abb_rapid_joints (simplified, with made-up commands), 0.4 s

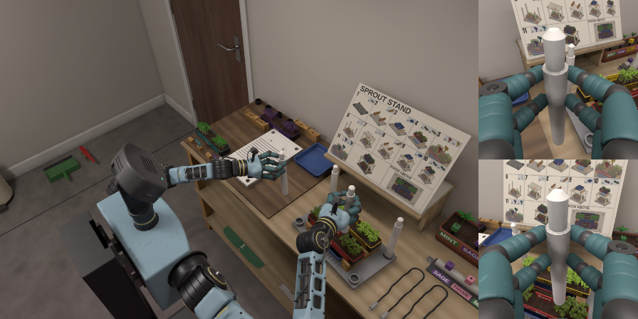R joints 27 79 -18 128 41 -38 137, 572 -279 348, 95 24 -22, 24 -97 -1, 17, tips 19 -16 129, 19 17 130, -19 16 131, -19 -15 130. L joints 38 31 -46 122 6 -55 133, 573 24 278, 88 -42 -19, -43 -90 0, 16, tips 19 13 130, 19 -19 131, -19 -18 131, -19 14 130. Torso joints 643. Base. Camera -55 -694 1254, 38 61 -70, 79 -61 -10
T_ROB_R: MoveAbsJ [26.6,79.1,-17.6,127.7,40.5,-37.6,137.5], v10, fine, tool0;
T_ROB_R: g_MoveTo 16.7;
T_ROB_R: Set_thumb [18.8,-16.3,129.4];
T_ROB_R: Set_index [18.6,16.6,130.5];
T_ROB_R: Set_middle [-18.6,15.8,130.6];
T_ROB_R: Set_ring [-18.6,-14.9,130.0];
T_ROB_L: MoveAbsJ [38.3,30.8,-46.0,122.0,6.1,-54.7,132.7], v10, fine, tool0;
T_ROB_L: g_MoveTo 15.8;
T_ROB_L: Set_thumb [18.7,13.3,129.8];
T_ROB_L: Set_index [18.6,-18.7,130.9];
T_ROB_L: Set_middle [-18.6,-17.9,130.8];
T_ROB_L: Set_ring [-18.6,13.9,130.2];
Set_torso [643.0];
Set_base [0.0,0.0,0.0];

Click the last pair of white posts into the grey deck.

T_ROB_R: MoveAbsJ [27.0,78.5,-17.9,127.7,40.4,-38.2,137.1], v200, fine, tool0;
T_ROB_R: g_MoveTo 1.8;
T_ROB_R: Set_thumb [18.7,18.8,106.4];
T_ROB_R: Set_index [17.6,-33.3,76.5];
T_ROB_R: Set_middle [-19.6,-35.0,79.6];
T_ROB_R: Set_ring [-19.6,34.2,84.9];
T_ROB_L: MoveAbsJ [38.2,31.0,-45.9,122.0,6.3,-54.5,132.7], v200, fine, tool0;
T_ROB_L: g_MoveTo 0.8;
T_ROB_L: Set_thumb [18.6,-21.8,106.7];
T_ROB_L: Set_index [18.6,34.0,78.0];
T_ROB_L: Set_middle [-18.6,34.0,76.9];
T_ROB_L: Set_ring [-18.6,-34.2,83.2];
Set_base [-28.9,-69.1,0.0];
